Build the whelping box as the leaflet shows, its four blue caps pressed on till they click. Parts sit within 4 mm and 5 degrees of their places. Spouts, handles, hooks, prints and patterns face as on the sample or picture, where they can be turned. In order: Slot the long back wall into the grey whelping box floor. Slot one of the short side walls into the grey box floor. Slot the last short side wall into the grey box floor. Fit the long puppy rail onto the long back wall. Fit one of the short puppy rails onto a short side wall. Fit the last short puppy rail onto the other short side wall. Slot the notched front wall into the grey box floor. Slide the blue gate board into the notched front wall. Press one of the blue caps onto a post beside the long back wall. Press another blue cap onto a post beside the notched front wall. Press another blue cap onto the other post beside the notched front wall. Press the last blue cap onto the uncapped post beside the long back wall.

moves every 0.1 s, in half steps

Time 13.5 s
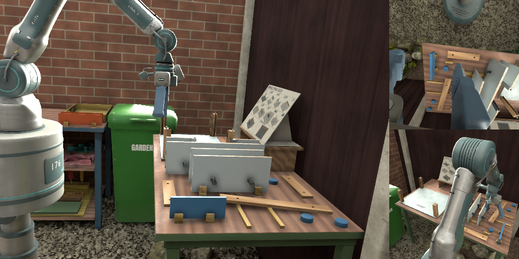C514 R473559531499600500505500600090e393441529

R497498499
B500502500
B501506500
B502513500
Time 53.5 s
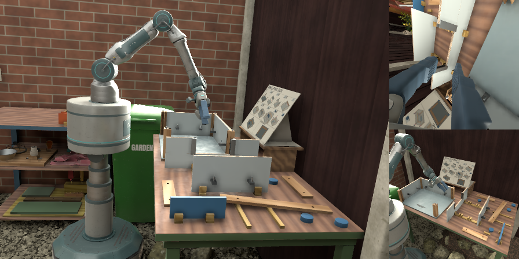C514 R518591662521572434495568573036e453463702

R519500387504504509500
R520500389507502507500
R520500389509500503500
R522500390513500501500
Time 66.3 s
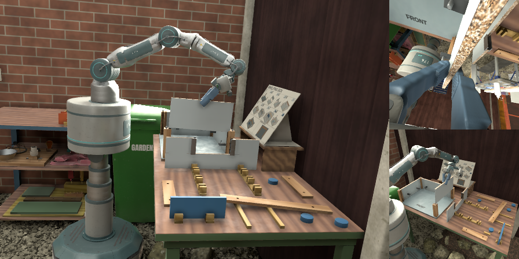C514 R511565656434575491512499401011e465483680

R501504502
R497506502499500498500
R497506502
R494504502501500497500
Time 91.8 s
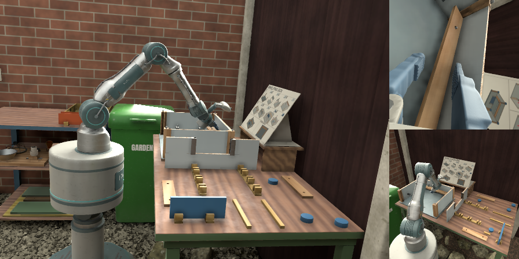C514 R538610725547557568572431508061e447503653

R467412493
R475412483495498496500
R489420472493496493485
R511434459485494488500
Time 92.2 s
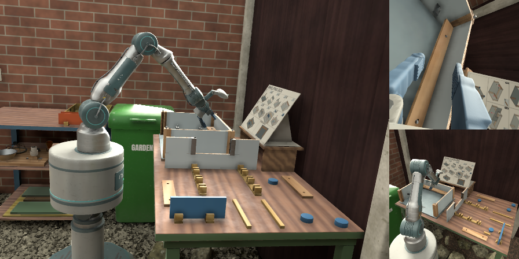C514 R533593722548557566570429511061e436493648

R532446446481490486469
R549454437476488482500
R558458428475488480500
R562460426472486480500
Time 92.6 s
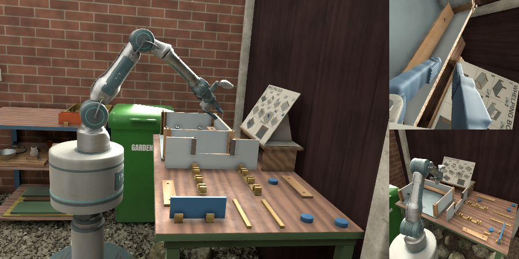C514 R542584710550562561560425527030e434491642

R562460426472486480500
R556464432475488483500
R545468442478490485500
R534476456483492489500
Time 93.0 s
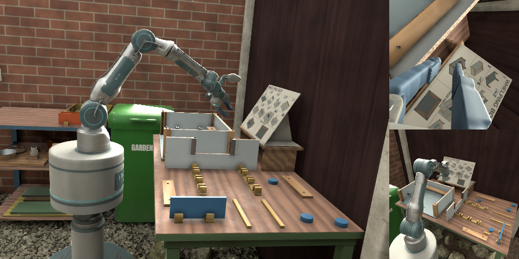C514 R554577696552566554547425546030e437492638

R522482471488494493500
R510492486
hold
hold
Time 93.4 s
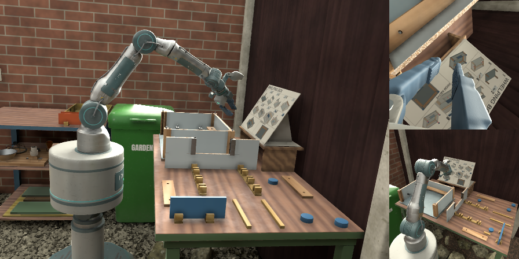C514 R558575692552567552544426551030e438493637

hold
hold
B501499500
B504493500
R498496497 B511481500
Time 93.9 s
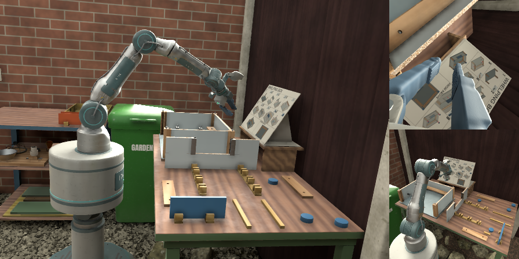C514 R558575692553567552544426551030e439492636

B519467500
B525456500
B528450500
B529449500
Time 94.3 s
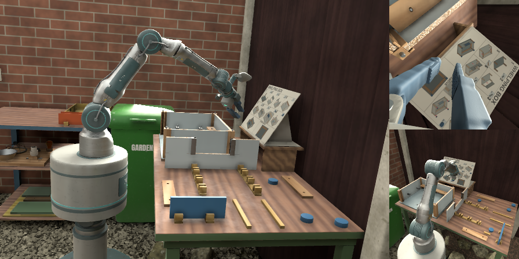C514 R567575674553567552544426551030e447493619

B528452500
B524458500
B518469500
B510483500
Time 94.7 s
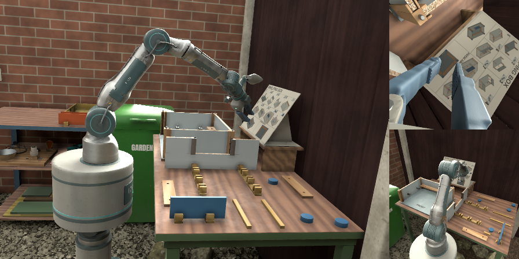C514 R576575656552567553544426551030e456492602

hold
hold
hold
hold
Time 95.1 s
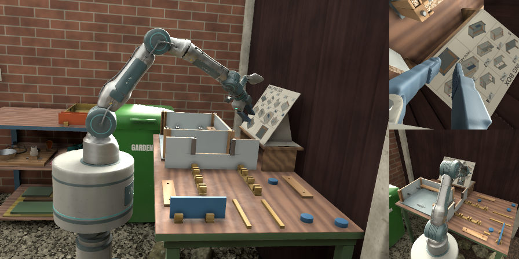C514 R576575656552567552544426551030e457492600

hold
hold
R498496497
R505496490497496499500
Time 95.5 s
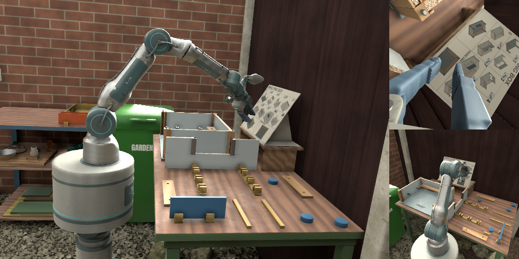C514 R576575656552567552544426551030e457492600

R515494478494492499500
R530492461492488498500
R543490445489482498500
R557486430486478497500
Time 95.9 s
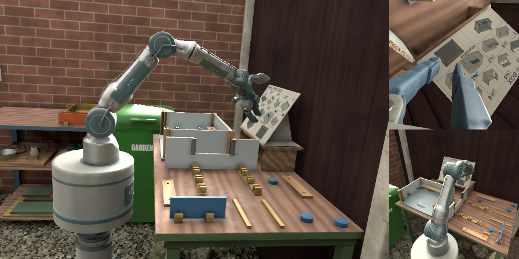C514 R584574647548570553537430561030e462495598

R564486422484474494500
R567486420482474490500
R567492420482474488500
R563508425483476485500
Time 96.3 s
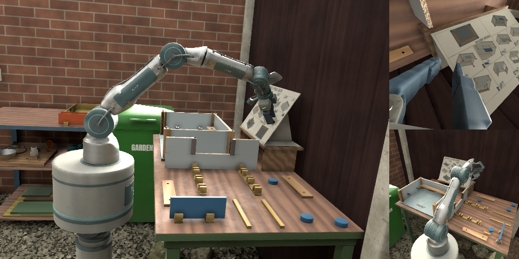C514 R598572631542574552520436575030e475505592

R559528430485480484500
R555548438484484482500
R550564441481486482500
R548574445481488482500
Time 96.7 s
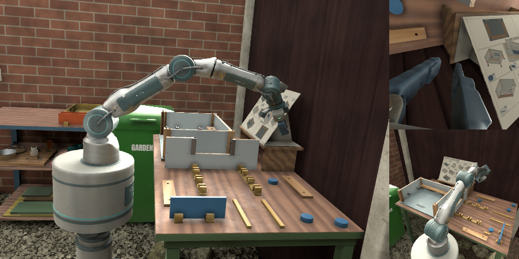C514 R609584618545575548503445584030e485517587

R546580446478490481500
R546582446475492480500
R545580449474492479500
R544580447472492480500
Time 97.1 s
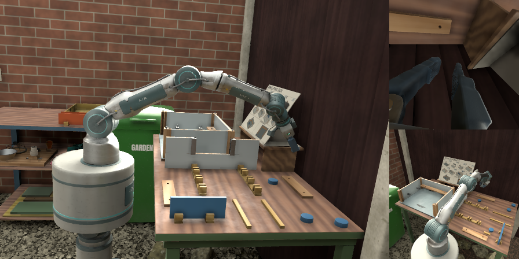C514 R619601607552576538490461591030e491527585

R544582447471492481500
R543582448471494481500
R539582450469494482500
R535576455470496484500
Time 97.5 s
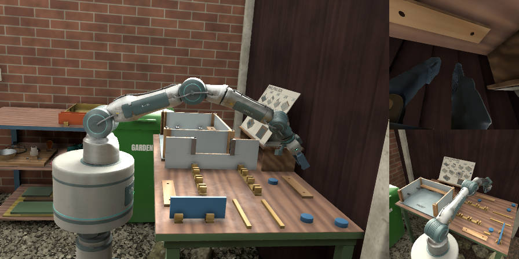C514 R628619596560576525481483597030e497539583

R529564464474496486500
R520546475482498490500
R511528483488498493500
R505512492
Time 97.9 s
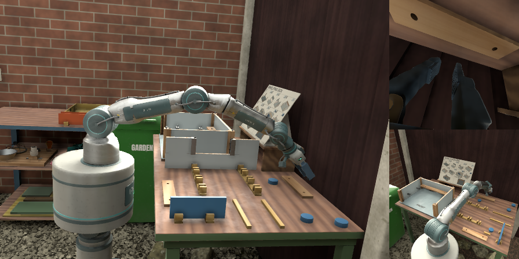C514 R632628592564575518478496597030e500547583

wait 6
R496498501
hold
hold
hold
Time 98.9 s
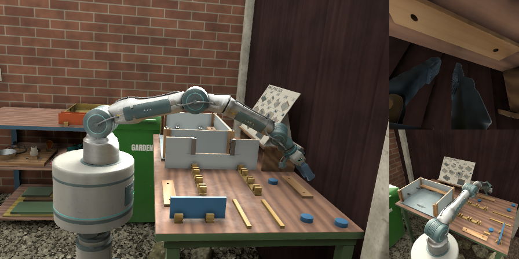C514 R632628592564575518478496597030e500548583

R497506502
R497516502500502500500
R497532502
R496538501
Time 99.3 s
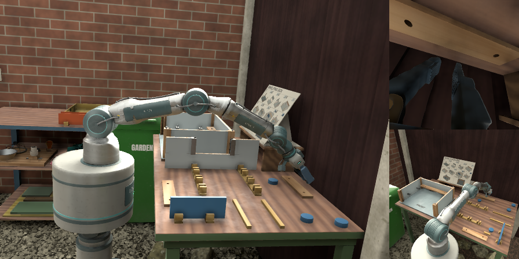C514 R632633592564575517479496598030e501550584

R496536501
R494524499
R486514500
R476504499
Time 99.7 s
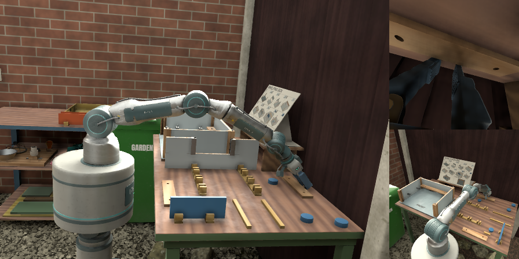C514 R631639592564575517479496598030e502552583

R461496499
R448496498
R441496498
R440498499500500500500
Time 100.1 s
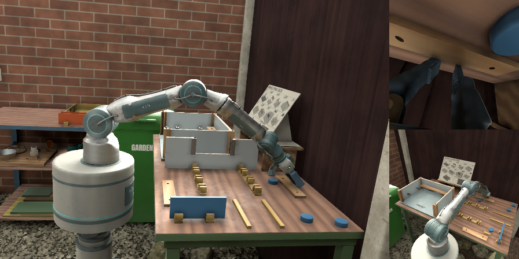C514 R621638592564575517479496598030e498541583

R438502500
R440502499
R447498496
R457496497
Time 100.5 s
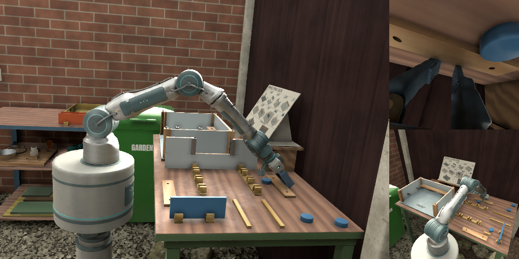C514 R610638591564575517479496598030e493531583

R470498498
R484500501
hold
hold
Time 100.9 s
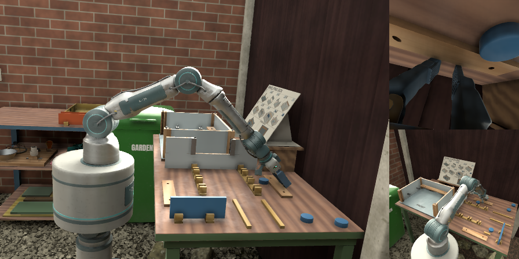C514 R608638591564575517479496598030e492528583

R496490501
R496482501
R498468501503502501500
R498462501504504502500
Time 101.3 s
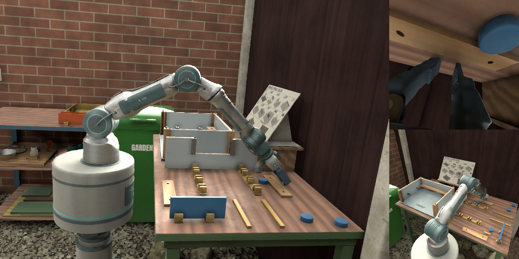C514 R608634592564575518480494598030e491526583

R500458500509508506500
R497462499515514509507
R496470498519520511500
R495476496523522514515
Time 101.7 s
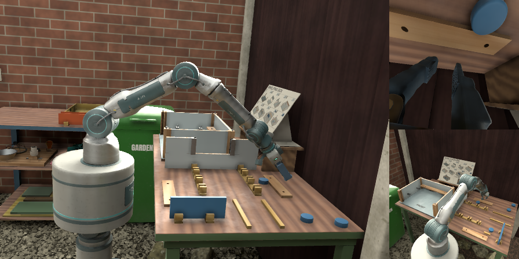C514 R608627591561577519491483598044e489523583

R496480498524524515500
R498482497526526514509
R498482497525528512500
R495486496525528512508
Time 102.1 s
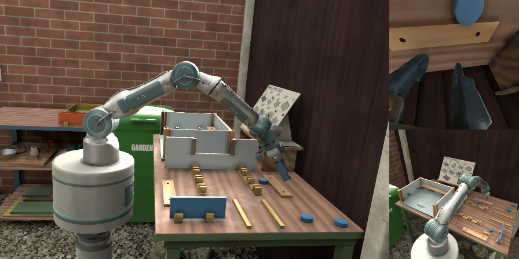C514 R608625591557579522509468594054e489523581

R496486498523530514500
R498488497523530514509
R498490497523530514500
R498492497522530515500
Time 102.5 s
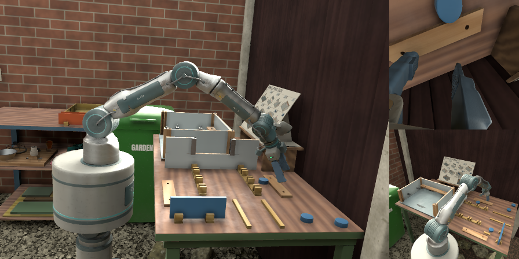C514 R607623590554581523535453581071e489523581

R498494497519530514500
R496496498517532515500
R495498496515532516500
R497498495514532517500
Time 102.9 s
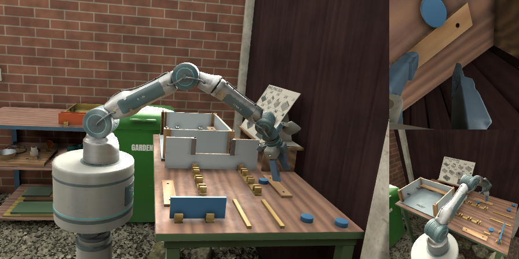C514 R607622589549585521558450565071e489524581

R497502495512532518500
R497504495509534518500
R494506494506534520500
R494506494504532521500
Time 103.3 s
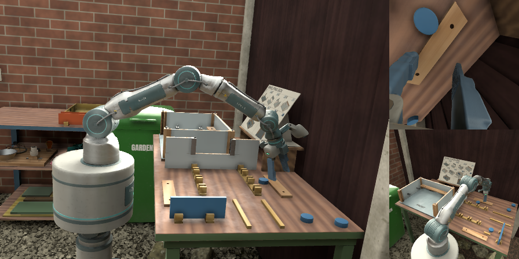C514 R607624588541590516578456546071e491527582

R494506494503532522500
R494508494501532523500
R494508494498532523500
R494512494498530523500
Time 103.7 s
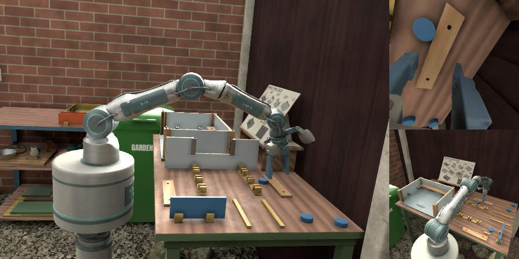C514 R606626587529596508592470526071e495534584

R494514494496528519500
R494516494497522517500
R493514497498514511500
R496512498497508507500
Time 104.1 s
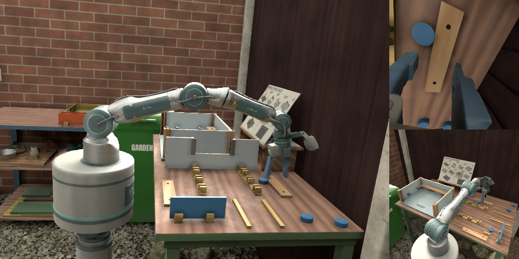C514 R605630586519598503597481513071e499544585

R497504499499504503500
R497500502
hold
hold
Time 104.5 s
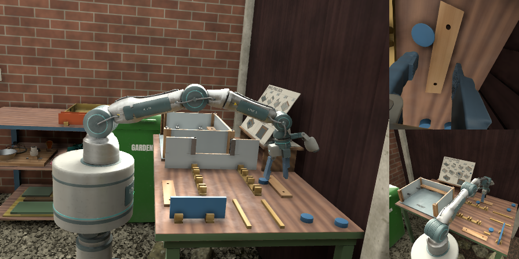C514 R605630586518598503598482512071e500546585

R497504499
R496514501499500498491
R494526502
R492530503
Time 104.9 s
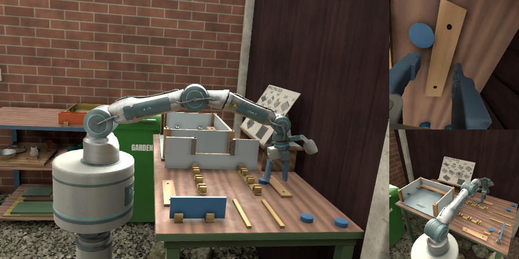C514 R605634586519598502597481512062e500546585

R494530502
R493524500500498500496
R493514500
R492508498
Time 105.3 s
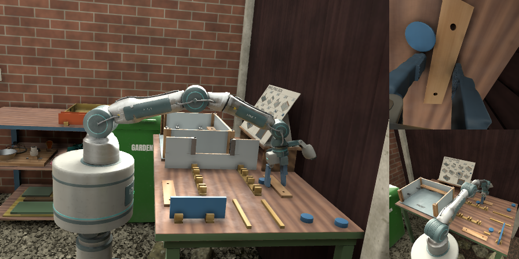C514 R604639586518598502597481513058e500547586

R493502500
hold
hold
R497500499500500500485
hold
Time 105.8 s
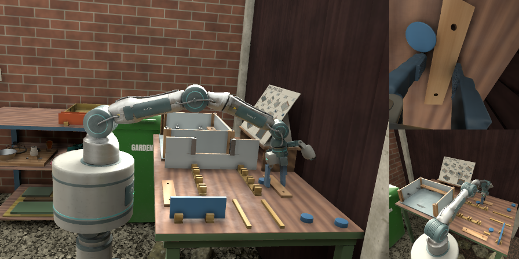C514 R603639586518598502597482513058e500546585

hold
hold
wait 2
R497494499
R498486501
